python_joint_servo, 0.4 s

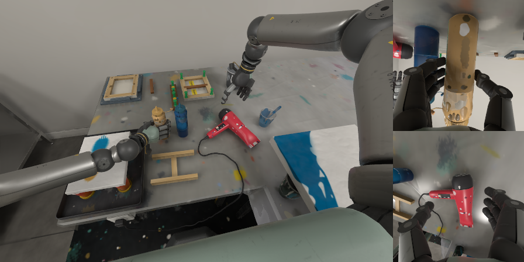R joints 114 31 -134 66 -59 37 -162, 673 -304 176, 5 16 -99, 36 -92 -14, 100, tips 0 -60 145, 23 58 147, 0 58 147, -23 58 147. L joints 62 47 -97 109 10 -34 -19, 639 54 100, 79 -47 -40, 52 86 1, 50, tips 0 37 145, 23 -31 147, 0 -31 146, -23 -28 146. Torso joints 665. Base. Camera 131 -15 647, 62 -12 -78, -19 -98 0
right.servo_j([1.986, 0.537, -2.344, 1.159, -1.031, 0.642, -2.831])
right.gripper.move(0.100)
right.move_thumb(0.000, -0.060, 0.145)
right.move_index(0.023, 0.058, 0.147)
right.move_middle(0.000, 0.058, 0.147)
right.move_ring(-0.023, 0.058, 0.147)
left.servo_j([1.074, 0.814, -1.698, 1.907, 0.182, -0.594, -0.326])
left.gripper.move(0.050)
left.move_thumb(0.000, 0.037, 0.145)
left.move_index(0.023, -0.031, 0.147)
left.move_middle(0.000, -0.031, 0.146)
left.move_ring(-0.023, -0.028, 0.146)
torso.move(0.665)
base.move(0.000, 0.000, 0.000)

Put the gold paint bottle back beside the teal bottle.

right.servo_j([1.985, 0.536, -2.344, 1.157, -1.031, 0.643, -2.831])
right.gripper.move(0.101)
right.move_index(0.023, 0.057, 0.147)
right.move_middle(0.000, 0.059, 0.147)
left.servo_j([1.074, 0.815, -1.699, 1.907, 0.179, -0.595, -0.326])
left.gripper.move(0.057)
left.move_thumb(0.000, 0.041, 0.145)
left.move_index(0.023, -0.035, 0.147)
left.move_middle(0.000, -0.036, 0.147)
left.move_ring(-0.023, -0.032, 0.147)
